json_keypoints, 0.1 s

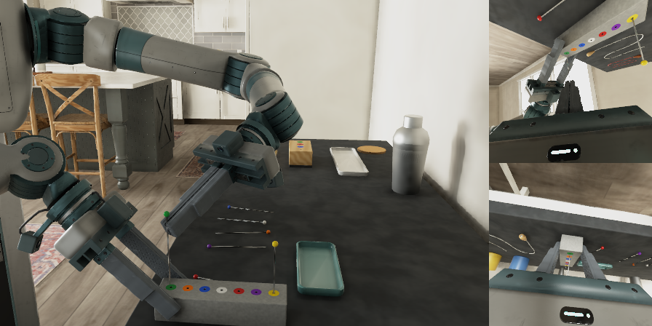R 673 162 26, 50 50 -70, -71 71 0, 50. L 667 171 130, 15 -88 -45, 98 18 0, 0. Camera 1144 -93 369, -75 61 -27, 63 78 0
{"right": {"points": [612.6, 101.8, 110.7, 697.6, 137.8, 26.4, 648.2, 187.0, 26.4]}, "left": {"points": [648.8, 276.0, 184.5, 677.4, 172.5, 129.9, 657.3, 168.9, 130.0]}}

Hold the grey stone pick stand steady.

{"right": {"points": [613.0, 102.4, 111.1, 694.0, 141.4, 26.2, 651.7, 183.6, 26.3]}, "left": {"points": [649.7, 276.5, 182.4, 678.4, 173.1, 127.7, 658.4, 169.5, 127.8]}}
